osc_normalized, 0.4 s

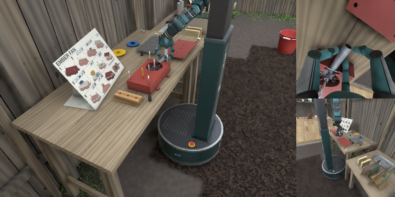R 180 83 866, 6 6 -100, -100 3 -6, 44, tips 0 -29 152, 27 16 153, -26 15 153. Base. Camera -319 1186 1543, 39 -66 -64, -89 -46 -6

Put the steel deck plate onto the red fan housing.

[0.019, -0.005, 0.258, -0.029, -0.007, -0.043, 0.06, 0.000, -0.100, 0.001, 0.080, 0.042, -0.001, -0.086, 0.045, 0.000, 0.000, 0.000, 0.000]
